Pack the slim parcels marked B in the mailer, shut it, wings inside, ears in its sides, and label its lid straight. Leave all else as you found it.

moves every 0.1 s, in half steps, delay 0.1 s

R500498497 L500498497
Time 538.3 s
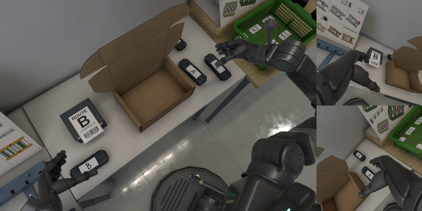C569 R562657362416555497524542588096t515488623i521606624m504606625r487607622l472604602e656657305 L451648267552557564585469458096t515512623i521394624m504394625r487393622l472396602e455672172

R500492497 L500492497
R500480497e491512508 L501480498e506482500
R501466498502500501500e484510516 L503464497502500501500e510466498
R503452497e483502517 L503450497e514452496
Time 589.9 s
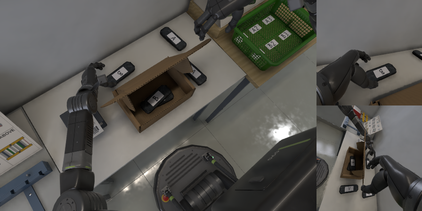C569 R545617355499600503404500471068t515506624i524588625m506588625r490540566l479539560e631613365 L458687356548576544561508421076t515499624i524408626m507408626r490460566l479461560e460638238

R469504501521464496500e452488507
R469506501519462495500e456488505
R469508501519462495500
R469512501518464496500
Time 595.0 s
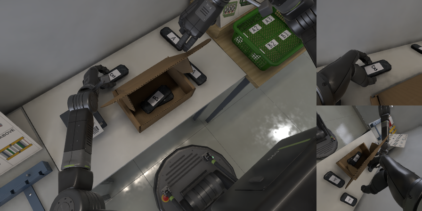C569 R532626356497595530432520430068t515506624i524588625m506588625r490540566l479539560e614612366 L460689354547580537556506417047t515485625i524425625m506421626r490457556l478458552e460637239

L479468474495504506500t500488498i499502499m500509497
L464444455490504510500t499489499
L458426440486502512500t499490499i500501500m501508498e462442454
L459416429483502512500t500488498i499503500m501510497
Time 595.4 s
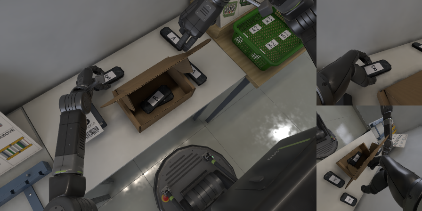C569 R532626356497595530432520430068t515506624i524588625m506588625r490540566l479539560e614612366 L455682348544584533554505416047t515485624i524425625m506421626r490457556l478458551e457633235

L463418417483502512500t500485498m501511497
L474430405483502509500
L487448392485502504500t500486498
L509466386487502500500t500487498m500510497
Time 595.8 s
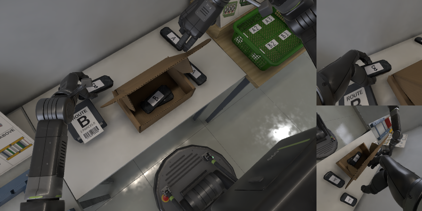C569 R532626356497595530432520430068t515506624i524588625m506588625r490540566l479539560e614612366 L448668331538590523553499415047t515485624i524425625m506422626r490457556l478458551e450622222

L531484386488504499500
L554496393490506497500
L569500399492506494500
L583500407494506491500e513472420
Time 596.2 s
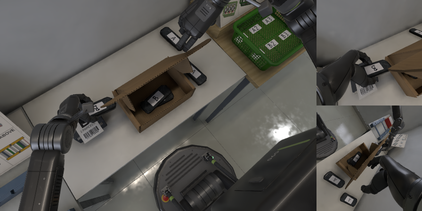C569 R532626356497595530432520430068t515506624i524588625m506588625r490540566l479539560e614612366 L455665309539591516551493414047t515485624i524425625m506421626r490457556l478458551e450616203

L593502417496506489500e515472431
L604502436498506489500
L612506455500506487500
L619508475501506486500
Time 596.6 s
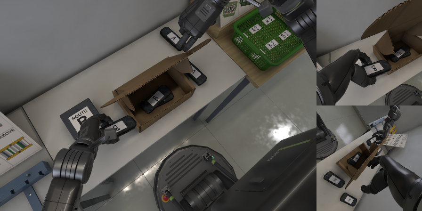C569 R532626356497595530432520430068t515506624i524588625m506588625r490540566l479539560e613612366 L473665294545588513548489413047t515485624i524425625m506421626r490457556l478458551e453611189

L620510494501504486500
L620510513502502487500
L616510533506498489500
L608508557508496493500
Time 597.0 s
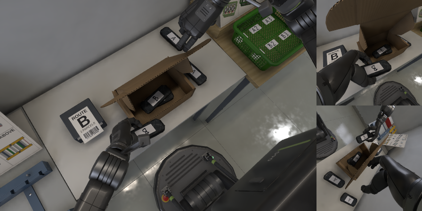C569 R532626356497595530432520430068t515506624i524588625m506588625r490540566l479539560e613612366 L497668293553584513545485412047t515485624i524425625m506421626r490457556l478458551e453615191

L596504575510492497500
L578500592510488500500e511578624
L558498602512484504500e523568625
L538500612514480508500e532562620
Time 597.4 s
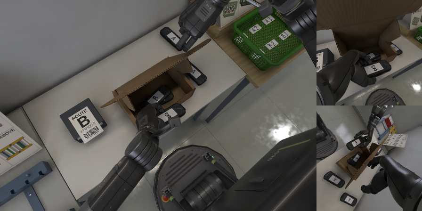C569 R532626356497595530432520430068t515506624i524588625m506588625r490540566l479539560e613613366 L514669309553582522550490414047t515485624i524425625m506421626r490457556l478458551e453630210

L515506612517478508500e539556600
L489526594519482505500e536548555
L460554563520488500500e524540498
L449568527517494498500e513530462
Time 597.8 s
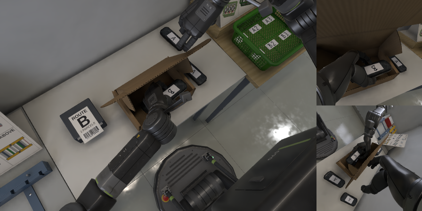C569 R532626357497595530432520430068t515506624i524588625m506588625r490540566l479539560e613613366 L516672331546581537561501421047t515485624i524425625m506421626r490457556l478458551e460641230

L456566502512498497500e508522456
L473554492e508516466
L486542492504500498500e507514478
L495528496503500500500t500493500i500501500m501505499e506512489
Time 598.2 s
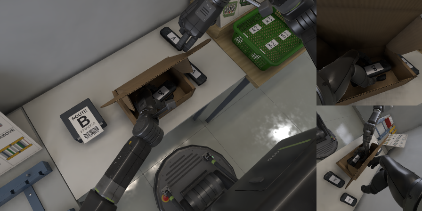C569 R532626356497595530432520430068t515506624i524588625m506588625r490540566l479539560e614612366 L508684332547577543562506422047t515485624i524425625m506421626r490457556l478458551e462646224

L497514498t500499500i500500501m500501500
R501496498 Lt500501500i500499500m500499500
Lt500501500i499498500m500498500
Lt500502500i499497500m500498500
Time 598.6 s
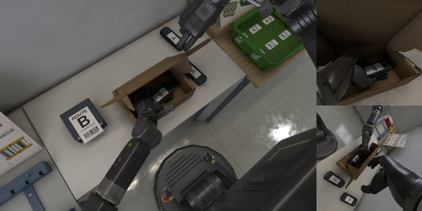C569 R532626356497595530432520430068t515506624i524588625m506588625r490540566l479539560e613613366 L508686332547576544562507422050t515487624i524425625m506420626r490457556l478458551e463647222

Lt500503500i499496500m500498500
Lt500508500i500488500m500493499r500502503l501501503
Li500485500m500490499r500503504l500501503
Li500486499m501493499r500502507l501502506
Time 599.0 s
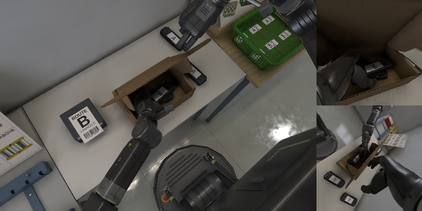C569 R532626356497595530432520430068t515506624i524588625m506588625r490540566l479539560e613612366 L508687332547576544562507422063t514492625i524416625m506414626r490458558l478459552e463647222

Li500497500m501498500l500501503
Li500502500m500501500r500500505
Lr500500504l500500502
Li500502500m500501500r499500504
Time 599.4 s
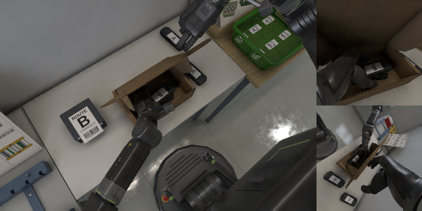C569 R532626356497595530432520430068t515506624i524588625m506588625r490540566l479539560e613612366 L508687332547576544562507422071t514495624i524410625m506410625r490460565l478460556e463647222

hold
Ll501500502
hold
L503494500i500501500r500500499
L507470500498500506500t501499500m500501500r501500499
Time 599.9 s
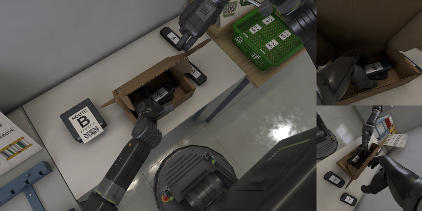C569 R532626356497595530432520430068t515506624i524588625m506588625r490540566l479539560e613612366 L508687332547576544562507422070t514495624i524411625m506411625r489460568l479461559e463647222

L515442504496502512500r501500498
L525426507490508523500
L534428505487512530500r500500499e487458570
L532438497485516536500
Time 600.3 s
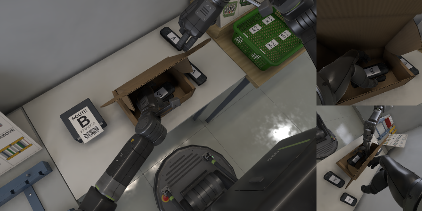C569 R532626356497595530432520430068t515506624i524588625m506588625r490540566l479539560e613612366 L510678333542581541560509420068t515495624i524412625m506411625r490460566l479461560e461644227

L524450485483518535500
L509462469484524531500
L497466455485528526500
L485472444485532524500
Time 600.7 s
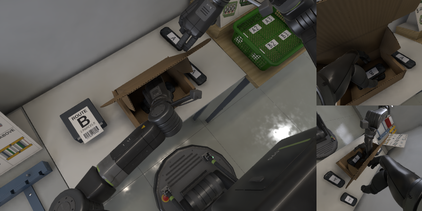C569 R532626357497595530432520430068t515506624i524588625m506588625r490540566l479539560e613612366 L514668330526593527547513413068t515495624i524412625m506411625r490460566l479461560e458635238

L480472440486534522500
L476470442487536520500
L478468446488536519500e473438459
L480466450489538517500
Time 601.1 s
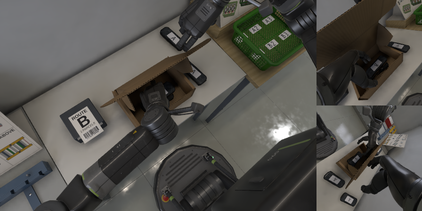C569 R532626356497595530432520430068t515506624i524588625m506588625r490540566l479539560e613612366 L510663319515598513524509403068t515495624i524412625m506411625r490460566l479461560e453625232

L482466451491538516500
L480466450489538514500
L479464449490538513500
L480462447490540513500
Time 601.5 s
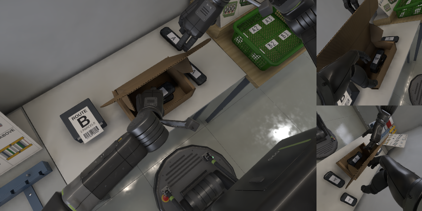C569 R532626356497595530432520430068t515506624i524588625m506588625r490540566l479539560e614612366 L506657308506600504498504400068t515495624i524412625m506411625r490460566l479461560e449614224

L482456448493542512500
L482448451493540512500
L482440454495540514500
L481428465498540516500
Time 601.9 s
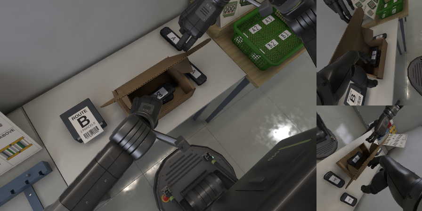C569 R532626356497595530432520430068t515506624i524588625m506588625r490540566l479539560e614612366 L501649298498600498471497404068t515495624i524412625m506411625r490460566l479461560e447605214

L479416479501540516500
L474406498501540516500
L468402513501540516500e498458519
L465408533502540514500
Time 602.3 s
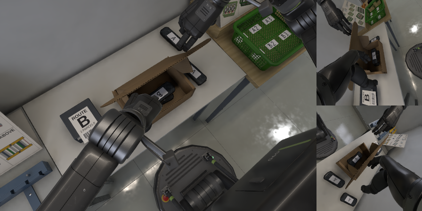C569 R532626356497595530432520430068t515506624i524588625m506588625r490540566l479539560e614612366 L496633294487599500446493416068t515495624i524412625m506411625r490460566l479461560e447598210

L460416550502540514500
L456436565502540514500
L453460575501540516500
L455500579499540514500
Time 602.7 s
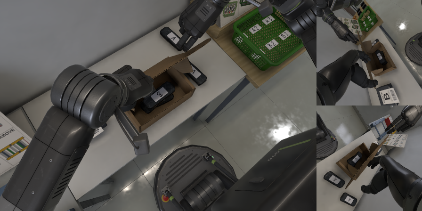C569 R532626356497595530432520430068t515506624i524588625m506588625r490540566l479539560e613612366 L488617303478597506426488434068t515495624i524412625m506411625r490460566l479461560e447592220

L463532572499536512500
L478554546500526507500e505520536
L491552521501516506500
L499534502
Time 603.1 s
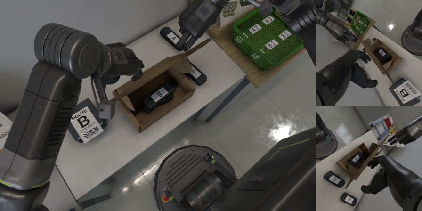C569 R532626357497595530432520430068t515506624i524588625m506588625r490540566l479539560e614612366 L480621317473596511414481453068t515495624i524412625m506411625r490460566l479461560e449594234

hold
L501500498500500500500
hold
hold
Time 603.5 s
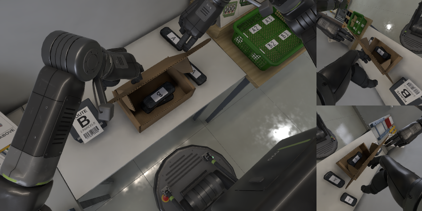C569 R532625356497595530432520430068t515506624i524588625m506588625r490540566l479539560e614612366 L479625317472595512413480456068t515495624i524412625m506411625r490460566l479461560e449595234

R513514480 L516514479
R529528459501502498500 L531528459499496502500
R541542443502506497500 L541542443498492503500
R543548440502512497500 L544548443499488502500
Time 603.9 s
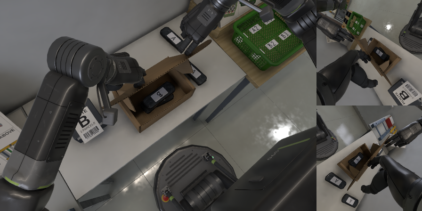C569 R534629353497595530432520430068t515506624i523588625m506588625r490540566l479539560e616614366 L482629314472595511413480455068t515495624i523412625m506411625r490460566l479461560e448597231

R541556443500514500500 L541558443500488500500
R539562449499514502500 L537562448501486498500
R535568454496512505500i501501500 L533566453502486497500e498522456
R533574457497514508500 L531572456506486495500e500526450
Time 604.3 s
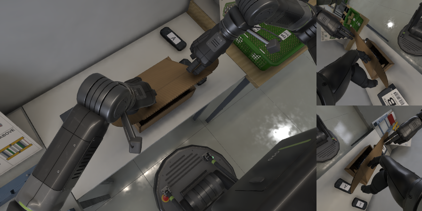C569 R542639342500595531426521436067t515506624i523588625m506588625r490540566l479539560e625620364 L490639303470595509417479448068t515495624i523412625m506411625r490460566l479461560e447601222

R531578463496512512500 L527576461510488493500e500530440
R527578468496510515500 L522578464514490491500e506538436
R525582474495508519500 L517582471517492491500
R521580479497506520500 L514580475519494492500
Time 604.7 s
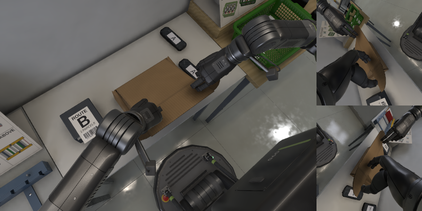C569 R548655335496596529419514442067t515506624i523588626m506588625r490540566l479539560e638628359 L495655296474596512421486440068t515495624i524412625m506411625r490460566l479461560e448607211

R516570485498502519500 L509568482519498492500
R510558490499500517500 L505556486518500493500
R505548496501498516500 L500548493515502496500
R506544499501498516500 L501542496515502496500
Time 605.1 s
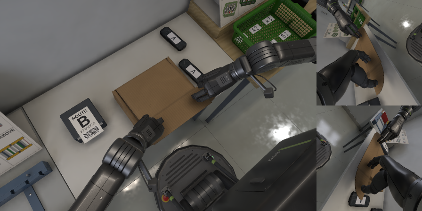C569 R551669331484595528417502445068t515506624i524588625m506588625r490540566l479539560e651633352 L498669292479595524422498437068t515495624i524412625m506411625r490460566l479461560e450614201

R504534501499498517500 L500532497516500495500
R504524501498500519500 L500522497519500492500
R502514501497500523500 L498514496520500490500
R503510502496502525500 L498510496521498489500
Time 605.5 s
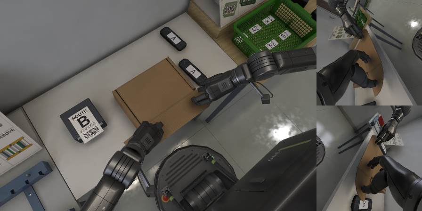C569 R551676331473592527418492444068t515506624i524589625m506588625r490540566l479539560e659632347 L498676292482592534422508438068t515495624i524412625m506411625r490460566l479461560e452616195

R503508502496502525500 L498508496521498489500
R504508501497502523500t501500501 L497508498523498490500
R503508500497502523500 L498508499523498490500
R503510500496504525500 L498510499521496489500
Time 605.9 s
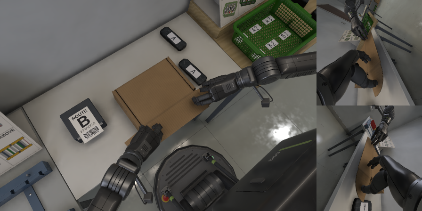C569 R551677331458587525420477445068t514505624i524589625m506588625r490540566l479539560e666630344 L498677292488587548424523439068t515495624i524412625m506411625r490460566l479461560e454616188

R500510500496504525500 L500510500521496489500
R500510500495504524500t502500500 L500510500521496489500
R500508500495504524500 L503508500521496489500
R498510499496506525500 L502508501521494489500
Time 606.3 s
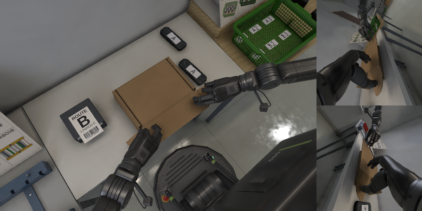C569 R551679331445580525423463447069t514505625i524589625m506588625r490540566l479539560e670628341 L498679292493580560428537442069t514495624i524412625m506411625r490460566l479461560e455616186

R498510496497506523500t502501500 L503510502521494489500
R498510496497506523500t502501500 L506510502522494491500
R495508496496506522500 L506508502520494490500
R494508495495506524500 L506508505521494489500
